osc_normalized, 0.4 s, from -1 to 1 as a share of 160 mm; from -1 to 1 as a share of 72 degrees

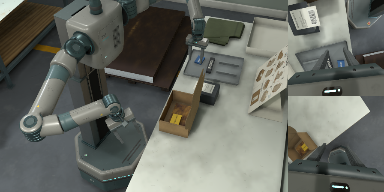R 455 -335 981, 17 20 -97, -55 -79 -26, 84. L 449 405 934, 0 -1 -100, -99 -12 0, 62. Base. Camera 1109 -1142 2290, -40 58 -71, 84 53 -4

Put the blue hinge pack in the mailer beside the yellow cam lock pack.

[-0.001, 0.002, 0.001, 0.000, 0.000, 0.000, -0.31, -0.136, 0.646, -0.238, 0.003, 0.002, -0.024, 0.04, 0.000, 0.000, 0.000]
